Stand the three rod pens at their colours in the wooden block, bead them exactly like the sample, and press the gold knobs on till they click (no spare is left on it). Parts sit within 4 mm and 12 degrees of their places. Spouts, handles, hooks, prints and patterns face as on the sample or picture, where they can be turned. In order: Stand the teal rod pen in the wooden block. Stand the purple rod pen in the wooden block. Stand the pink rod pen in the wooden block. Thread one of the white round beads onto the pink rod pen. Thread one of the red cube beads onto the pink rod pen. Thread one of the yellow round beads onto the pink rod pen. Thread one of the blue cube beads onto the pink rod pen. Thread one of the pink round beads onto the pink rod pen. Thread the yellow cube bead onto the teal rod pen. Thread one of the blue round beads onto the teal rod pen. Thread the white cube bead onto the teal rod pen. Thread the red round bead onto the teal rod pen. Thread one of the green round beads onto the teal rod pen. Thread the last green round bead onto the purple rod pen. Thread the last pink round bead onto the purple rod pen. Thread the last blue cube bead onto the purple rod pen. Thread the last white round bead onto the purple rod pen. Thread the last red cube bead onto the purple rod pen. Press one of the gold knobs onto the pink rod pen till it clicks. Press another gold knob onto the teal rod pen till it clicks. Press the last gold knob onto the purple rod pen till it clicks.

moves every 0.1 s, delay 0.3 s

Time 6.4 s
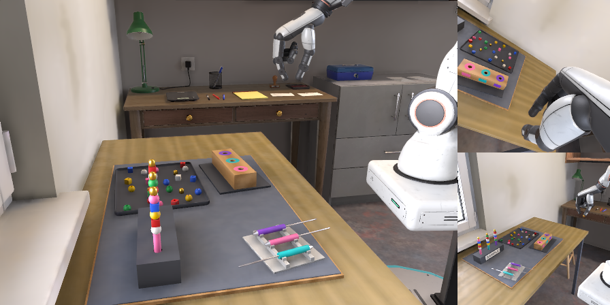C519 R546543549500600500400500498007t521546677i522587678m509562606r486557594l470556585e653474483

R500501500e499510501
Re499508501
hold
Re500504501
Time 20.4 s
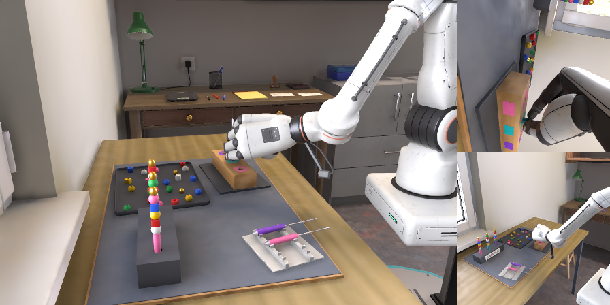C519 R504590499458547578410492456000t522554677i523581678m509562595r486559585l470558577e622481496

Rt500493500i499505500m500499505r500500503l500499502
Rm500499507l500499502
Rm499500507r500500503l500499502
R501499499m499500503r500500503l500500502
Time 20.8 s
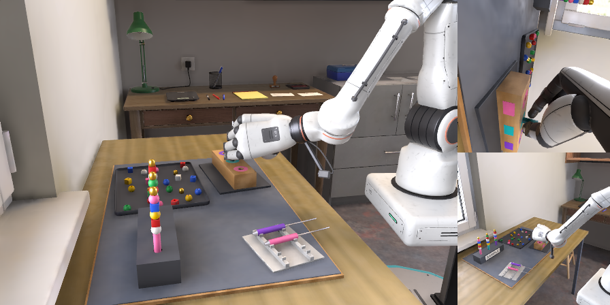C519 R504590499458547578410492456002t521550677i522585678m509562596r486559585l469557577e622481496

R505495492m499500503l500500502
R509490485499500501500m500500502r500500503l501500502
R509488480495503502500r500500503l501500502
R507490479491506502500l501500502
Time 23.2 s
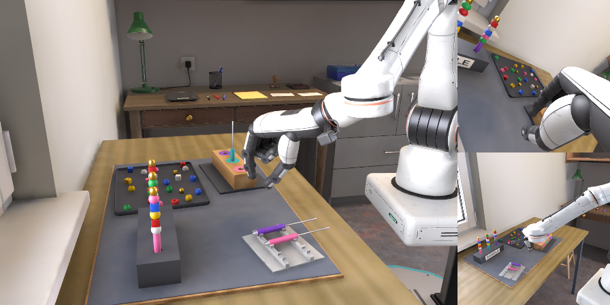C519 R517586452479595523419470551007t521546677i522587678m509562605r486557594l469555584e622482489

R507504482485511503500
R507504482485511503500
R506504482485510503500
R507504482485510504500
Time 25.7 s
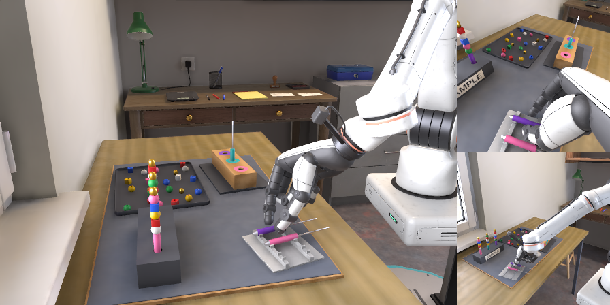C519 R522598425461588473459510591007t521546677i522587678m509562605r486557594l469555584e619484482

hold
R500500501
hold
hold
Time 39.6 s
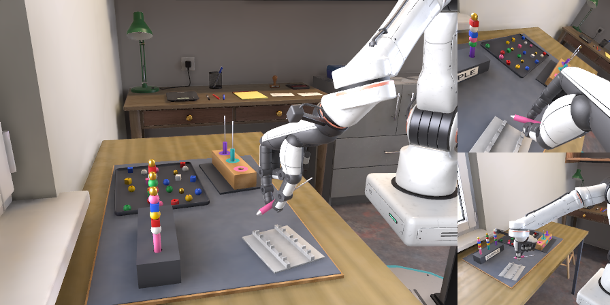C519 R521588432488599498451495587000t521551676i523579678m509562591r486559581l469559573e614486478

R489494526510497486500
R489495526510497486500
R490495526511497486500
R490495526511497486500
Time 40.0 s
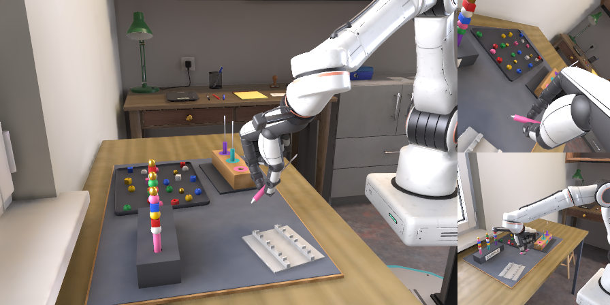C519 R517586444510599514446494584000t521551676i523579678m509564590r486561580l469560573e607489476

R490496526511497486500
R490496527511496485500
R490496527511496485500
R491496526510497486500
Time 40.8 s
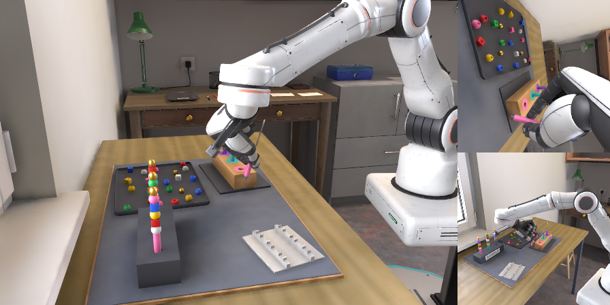C519 R510581468547576544436496576000t521551676i523579678m509564589r486561579l469560572e588500471

R493500524509497488500
R494501519508498490500
R496501513506498493500
R499500508
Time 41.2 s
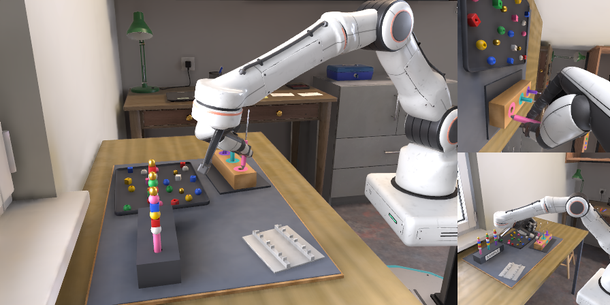C519 R506579480559557557431499573000t521551676i523579678m509564589r486561579l469560572e580506471

R501499503501499499500
R501499501
hold
Rt503510497
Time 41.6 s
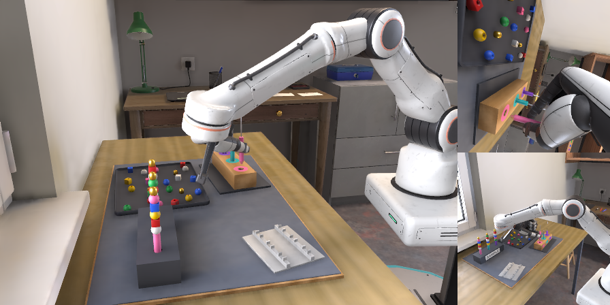C519 R505579485563547562430500571000t521551676i523579678m509564589r486561579l469560572e576510470

R500501501501500501500
R500503501503500503500
R500505500503500503500
R500507500
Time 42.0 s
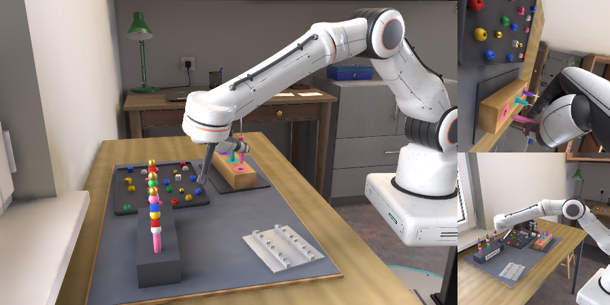C519 R505579485563547562430500571000t522551676i523579678m509564589r486561579l469560572e576510470

R500508501
R501507502
R501509501
R501511501
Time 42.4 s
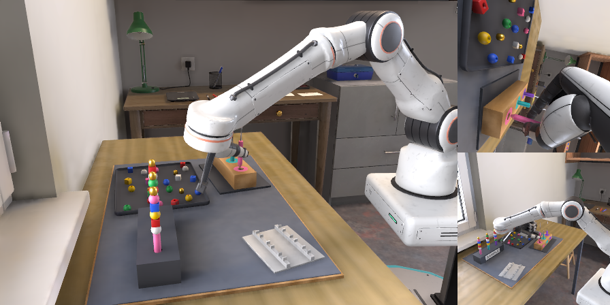C519 R504582485561547564430496571000t522551676i523579678m509564589r486561579l469560572e575512469

R501512501
R501512501
R501508501
R501503501
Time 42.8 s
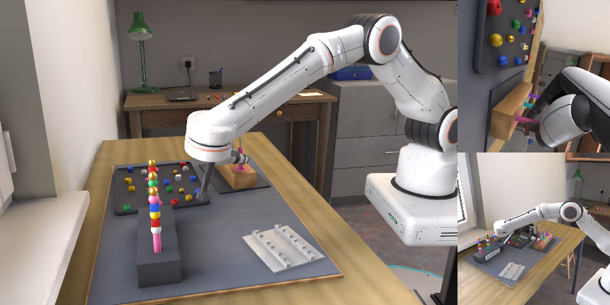C519 R505587485561546564430496571000t522551676i523579678m509564589r486561579l469560572e574513469

hold
R500499500
hold
hold
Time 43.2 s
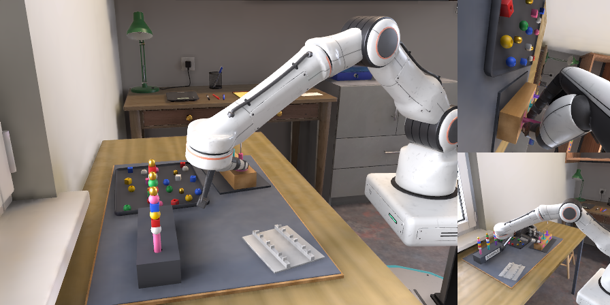C519 R505590485561547564430496571000t522551676i523579678m509564589r486561579l469560572e573514468

Rt501505499i500496499
Rt501500500i500499500
Rt500499500i500501500
Rt500498500i500501500
Rt500498500i500502500
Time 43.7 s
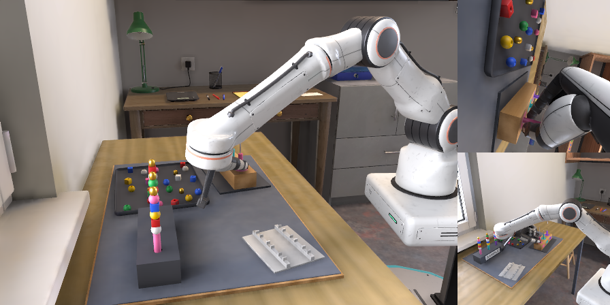C519 R505590485561547564430496571000t522551676i523579678m509564589r486561579l469560572e573514468

Rt500498500i499503500
Rt500493500i498510500m500498504r500497504l501497503
Rt500495500i499509500m500499505r500496505l500498504
Rm500498511r500497509l501497508
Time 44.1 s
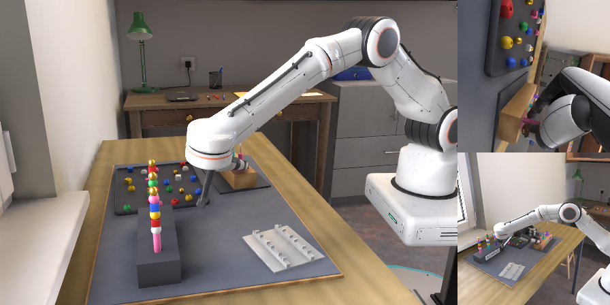C519 R504590485561547564430496571002t521548677i523580678m509564589r486561579l469560572e573514468

Rt500499500m500501507r500499506l500499505
Rm500501506
Rm500500503r500500503l500500502
R499498499m499500503r500500503l501500502
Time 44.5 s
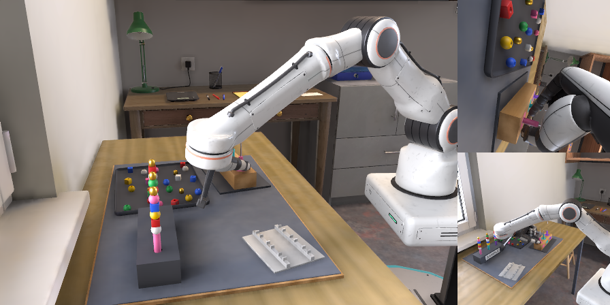C519 R504590485561547564430496571012t521543677i522590678m509562595r486557585l469557577e573514468

R495495495m499500503r500500503l501500502
R492492491m500500503r500500503l501500502
R490490489l500500502
R490491490m500499502
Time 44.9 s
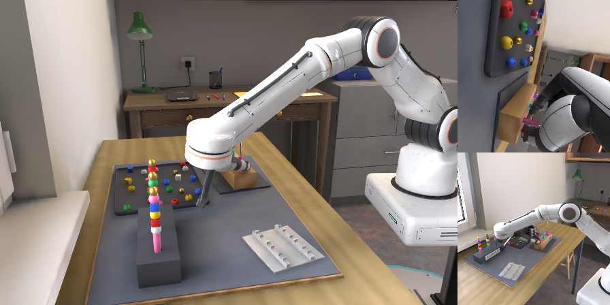C519 R504590485561547564430496571012t521543676i522590678m509562602r486557590l469556581e573515468

R493493492l500499501
R496495496
hold
hold
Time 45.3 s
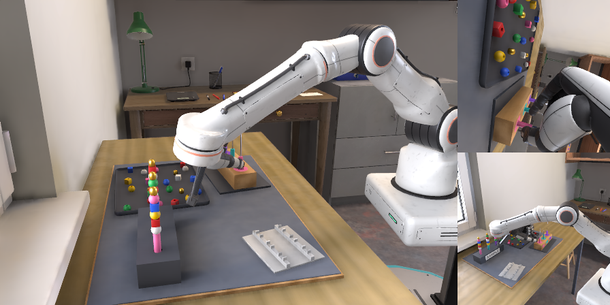C519 R500586480561547564430496571012t521543677i522590678m509562605r486557593l469556584e571519466

hold
Rt500498500i499503500
Rt499486503i498517503
Rt499466503i498535502
Rt500456501i499543500
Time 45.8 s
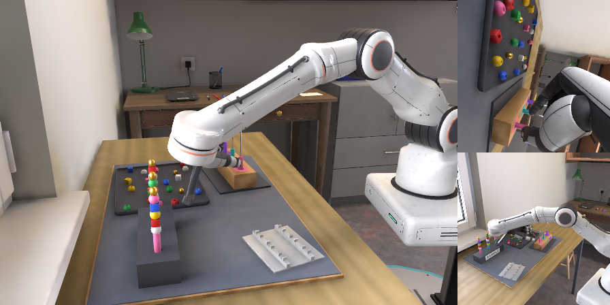C519 R498585479561547564430496571012t521543677i522590678m509561606r486557593l469555584e570520465

Rt501458496i500540495
Rt501473495i501524495
hold
hold
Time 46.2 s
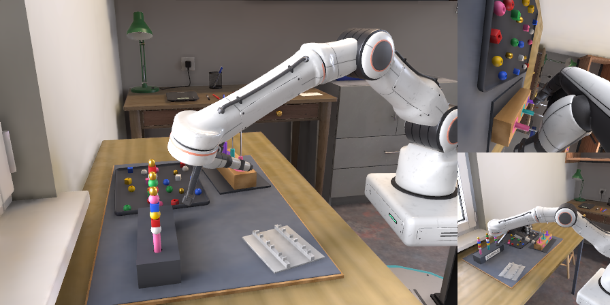C519 R498585479561547564430496571071t521504680i520631680m509562606r486557593l469555584e570520465

hold
Rt500499500
hold
hold
hold
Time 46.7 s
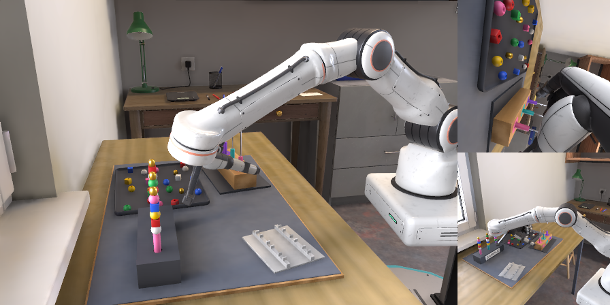C519 R498585479561547564430496571096t521485675i521644678m509562606r486557593l469555584e570520465

R500499502499498500500t500505501i500496500
R498499503497496500500t500511501i500490500
R497498504496494499500t500512501i500491500
R497499505495493499500t500513500i500493498
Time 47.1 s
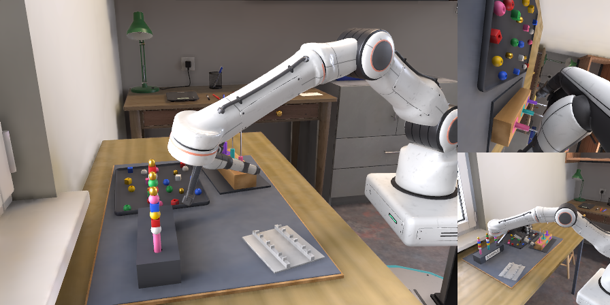C519 R498585479561547564429496571097t521484675i521644678m509562606r486557593l469555584e570520465

R496499506494491499500t500512500i500493499
R495499507493490499500t500513500i500489500
R495498507493490499500t500513500i500487500
R495498507492490499500t500512500i500487500
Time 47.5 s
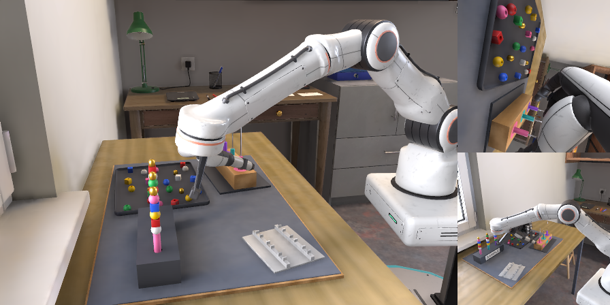C519 R496585481556550566423502564075t521500677i521631678m509562606r486557593l469555584e572516467

R495499507492489499500t500510500i500488494
R495499507492489499500t500509495i501488486
R496498507492489499500t500510488i502488480
R495498507492489499500t500509485i502490485
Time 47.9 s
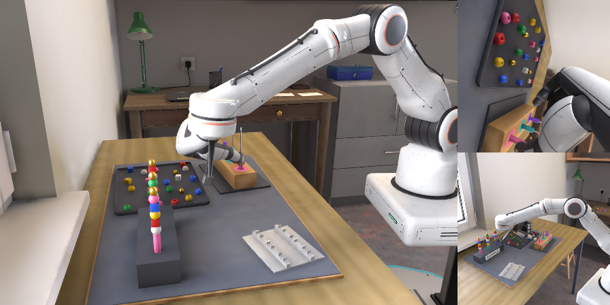C519 R493586484547555569414510551052t521515677i521615678m509562606r486557593l469555584e577508471

R495498508493490499500t500504490i502490492
R495499508493490499500t501504490i501490499
R495499508492489499500t502509492i501489500
R495498508492489499500t502512494i500495500
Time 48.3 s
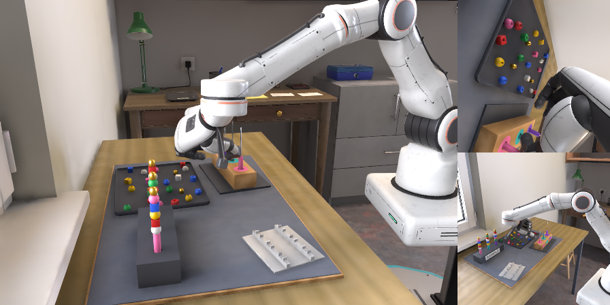C519 R490586486538561569408518534031t522528663i523599657m509562606r486557593l469555584e583501476

R495498508492490499500i501495500
R495498508492490499500t501506500
R495498509492489499500
R495498509492489499500i500499499
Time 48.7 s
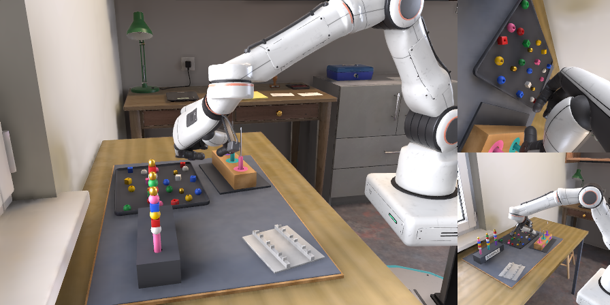C519 R487586489528568568404523517016t524538655i525589657m509561605r486557593l469555584e589496482

R495499509492489499500t500503499
R495499509492490499500t500504500
R495499508493490498500t500500499i500499499
R495499508493490498500t500502499i500496499m500500498r500500498l501501499
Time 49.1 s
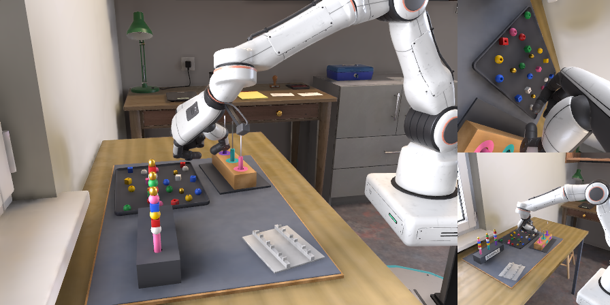C519 R484587492520575564404527498010t524542655i525587657m509561605r486557593l469555584e594492487

R495499509492490498500t500500499i499500500m500501500r500500501l501500500
R495498509492489499500t500503500i500498500m500501499r500500499l501500499
R494499509492489499500t500501501i500502501m500501501r500500501l500500501
R494499509492490498500t500501501m500500501
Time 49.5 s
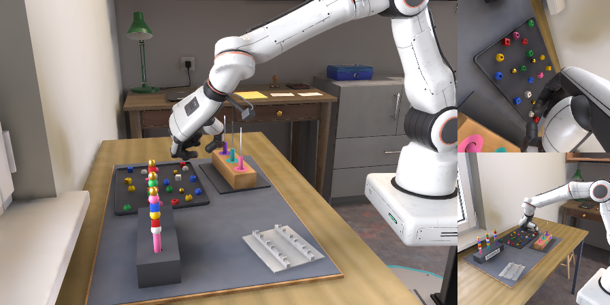C519 R481587495513580558407529480007t524545654i525585656m509561604r486557593l470556584e597489492

R495499509492490498500i500501500l500500501
R495499509492490498500
R494499509492490499500
R494500509493490498500
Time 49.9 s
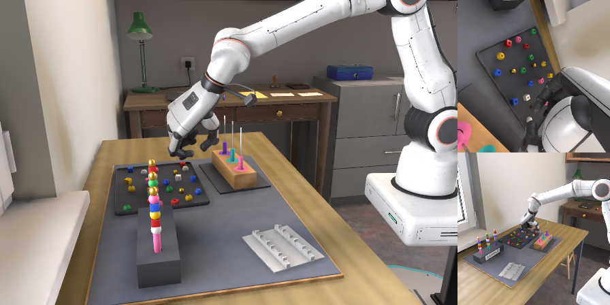C519 R478588498506586550412529462007t524546655i525587657m509562605r486557593l470556584e598488496

R495500509493490498500
R495500509492490498500
R495500509492490498500
R494501508492489498500
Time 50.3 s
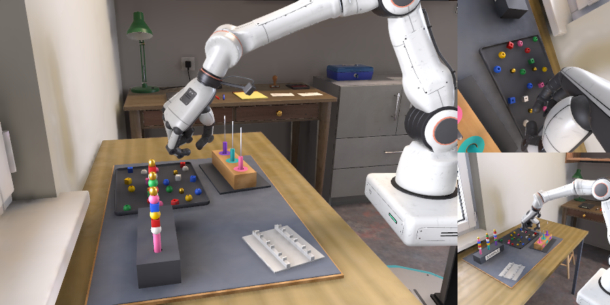C519 R474588501502591542421526445007t524546655i525587656m509562605r486557594l470555585e596489500

R495502508492489498500
R496503507493490498500
R496504507493490498500
R496505507492490498500
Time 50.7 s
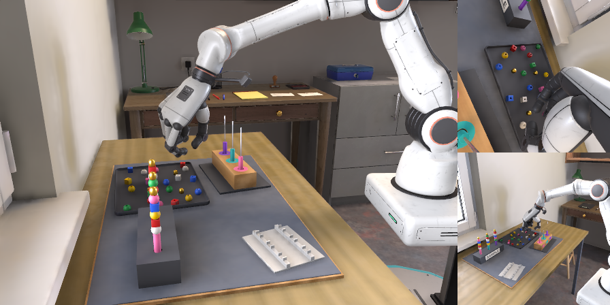C519 R471589504498595531432521430007t524546655i525587656m509562605r486557594l470555585e592491504

R496505507492490498500
R497506506493490498500
R497507505493490498500
R497508505493490498500
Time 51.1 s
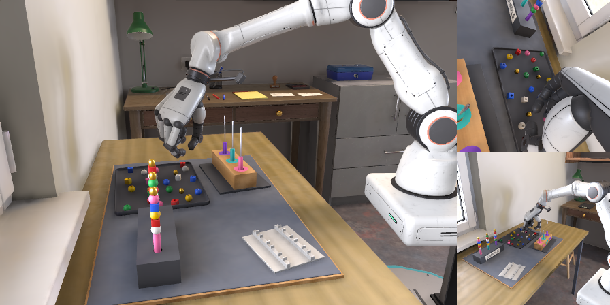C519 R469591506497598520444515418007t524546655i525587656m509562605r486557594l470555585e585496509

R498508505493490498500
R498507504494491498500
R498505504495493498500
R499505504496494498500
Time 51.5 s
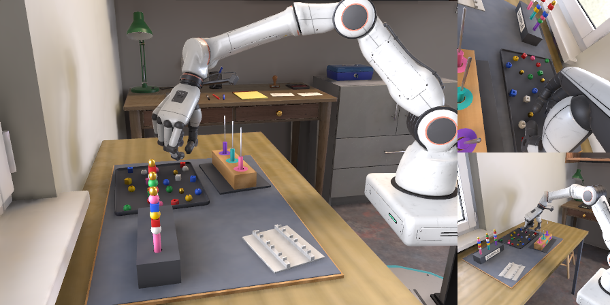C519 R468594508497600509458507409007t524546655i525587656m509562605r486557594l470555585e578502514

R500504502497496499500
R500502501498497499500
hold
hold
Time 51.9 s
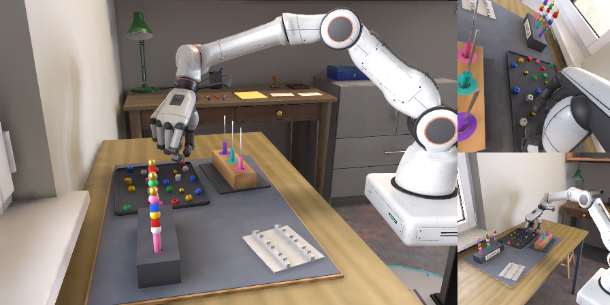C519 R467597509499600501469501405007t524546655i525587656m509562605r486557594l470555585e571509517

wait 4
R501500499
hold
hold
hold
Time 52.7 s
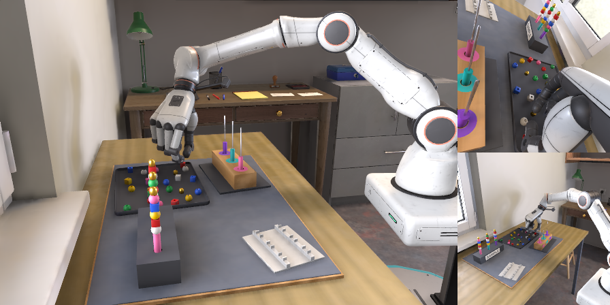C519 R467597509500600500470500405007t524546655i525587656m509562605r486557594l470555585e569511518

R502503500
R504507500
R504510500
R503510500
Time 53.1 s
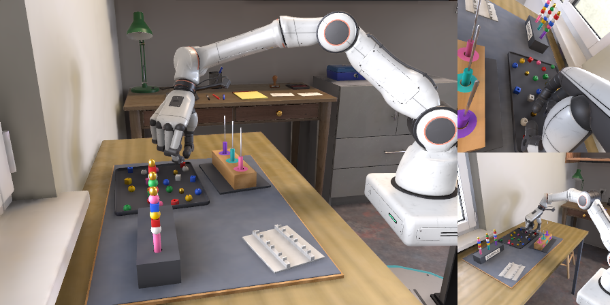C519 R467598509500600500470500405007t524546655i525587656m509562605r486557594l470555585e569511518

R502510500
R501508500
R501504500
R501501500
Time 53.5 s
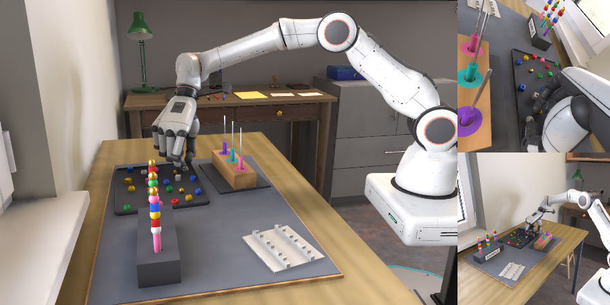C519 R468602509500600500470500405007t524546655i525587656m509562605r486557594l470555585e570511518

hold
hold
Rt500505500i500495500
hold
Rt500505500i500495500
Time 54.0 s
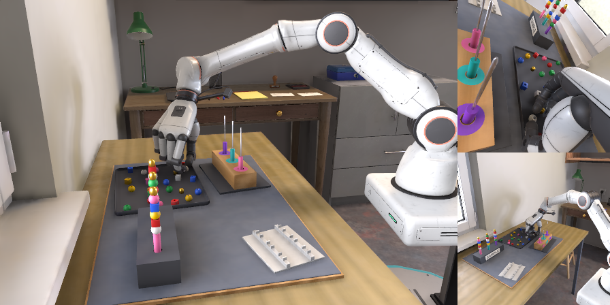C519 R468604509500600500470500405007t524546655i525587656m509562605r486557594l470555585e569511518

Rt500503500i501495500
Rt500503500i501495500
Rt500499499i500499499
Rt500502497i500497497m500500498r500500498l500500498
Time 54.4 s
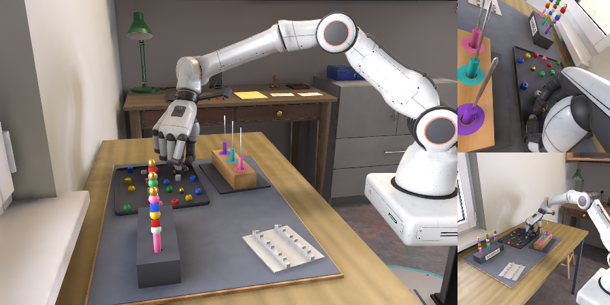C519 R468604509500600500470500405000t524551655i525583657m509562605r486557594l470555585e569511518

Rt501505496i501495496m500499495r500500496l501500496
R501494500t501506497i501494497r500500496
R501486500t501507497m500500495r500500496l501501496
R503477499500501501500m500500495r500500496l501501496
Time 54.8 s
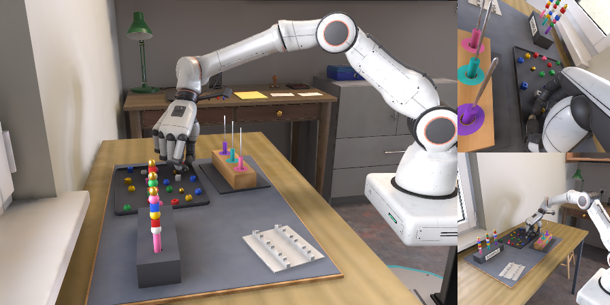C519 R468604509500600500470500405000t524550654i526581656m509562604r486557593l470555584e569511518

R507472496500503500500r500500496
R513466493500507500500m500500496r499501496l500501497
R518461490500510500500m500500496r499501496l500501497
R522458488500512500500
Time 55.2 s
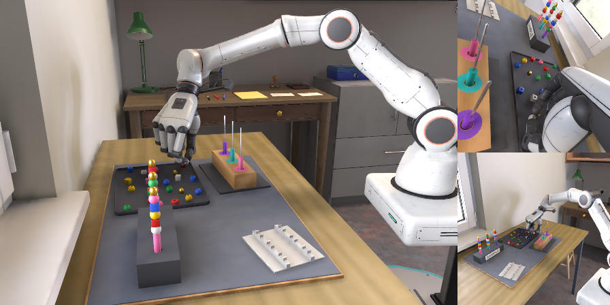C519 R469598508499600500469500405000t525550654i526581656m509561597r486557587l470556578e571509518

R524458487500512500500m500501496r500501496l500501497
R527459486500513500500
R529463484499513499500
R534468482499514499500m500502498r499502499l500501499
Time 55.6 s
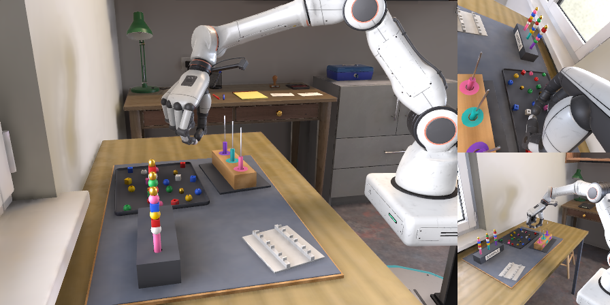C519 R477581504499600500454500411000t525550654i526581656m509561593r486558583l470558575e584497514

R537475481500514499500
R537482479500512500500
R536489480500511500500r500502499
R529495484500509499500
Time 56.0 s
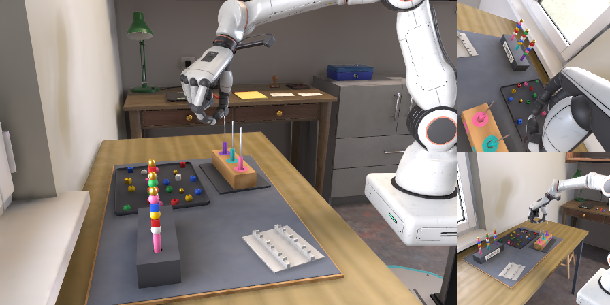C519 R490566496500600500436499423001t525550654i526581656m509563590r486559580l469559573e604486508

R520498490500505499500
R511499495500502499500
hold
R501499500500500500500
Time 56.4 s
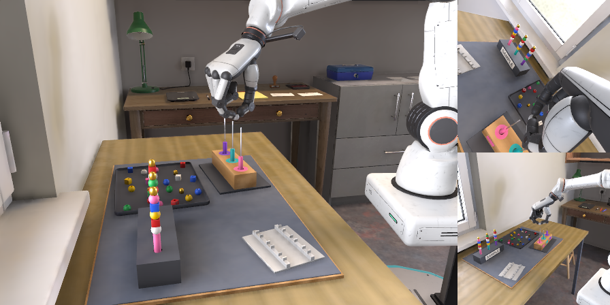C519 R504562489499600500425499434001t525551654i526581656m509564589r486561580l469559572e625481503

hold
hold
R501504499
R503508498
R503508498
